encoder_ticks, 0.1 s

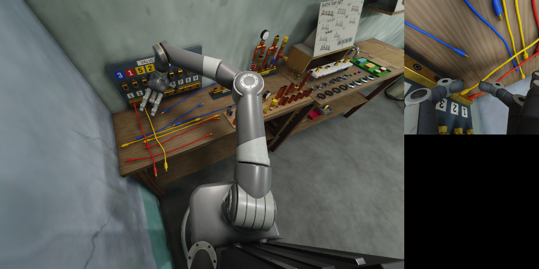R joints 16 71 85 73 -83 89 -132, 665 340 109, -3 36 -93, -94 32 15, 27, tips 0 -27 158, 30 125 157, 0 24 160, -30 125 157. Torso joints 634. Base. Camera 11 149 691, 56 -6 -83, -11 -99 0
2233,2852,3018,2877,1105,3063,548,27,0,-27,158,30,125,157,0,24,160,-30,125,157,634,0,0,2048

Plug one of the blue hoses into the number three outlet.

2221,2856,2998,2837,1095,3115,334,27,0,-27,158,30,124,157,0,24,160,-30,124,157,635,0,0,2048
